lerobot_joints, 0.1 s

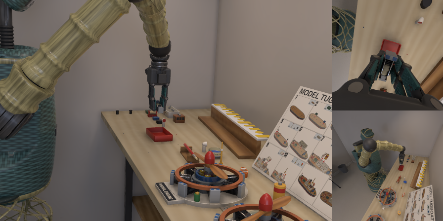R joints 139 12 58 110 -45 -62 156, 579 115 126, -1 1 -100, 99 11 0, 27. Torso joints 392. Camera 287 -1454 457, 20 96 -21, 98 -20 4
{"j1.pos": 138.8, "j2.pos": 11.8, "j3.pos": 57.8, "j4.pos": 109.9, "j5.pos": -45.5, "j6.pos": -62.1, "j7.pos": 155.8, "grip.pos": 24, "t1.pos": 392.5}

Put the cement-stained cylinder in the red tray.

{"j1.pos": 138.8, "j2.pos": 11.3, "j3.pos": 57.0, "j4.pos": 110.3, "j5.pos": -46.1, "j6.pos": -61.4, "j7.pos": 156.1, "grip.pos": 19, "t1.pos": 392.4}
